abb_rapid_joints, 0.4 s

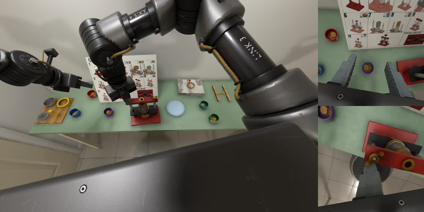R joints 110 -11 -105 95 -69 18 -5, 430 73 222, 0 0 -100, 38 -93 0, 0. L joints 119 50 -116 128 -56 -12 -39, 529 255 278, 48 -22 -85, -42 -91 0, 53. Torso joints 768. Base. Camera 117 -16 648, 51 -11 -85, -21 -98 0
T_ROB_R: MoveAbsJ [110.3,-11.2,-105.1,94.8,-69.2,18.2,-5.4], vmax, fine, tool0;
T_ROB_R: g_MoveTo 0.0;
T_ROB_L: MoveAbsJ [119.4,49.7,-115.9,127.8,-56.3,-12.1,-39.4], vmax, fine, tool0;
T_ROB_L: g_MoveTo 53.0;
Set_torso [767.8];
Set_base [0.0,0.0,0.0];

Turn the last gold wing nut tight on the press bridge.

T_ROB_R: MoveAbsJ [110.3,-13.8,-108.2,84.5,-68.4,21.8,-12.8], vmax, fine, tool0;
T_ROB_L: MoveAbsJ [119.4,49.6,-115.9,127.7,-56.3,-12.0,-39.4], vmax, fine, tool0;
Set_base [-0.2,0.0,0.0];
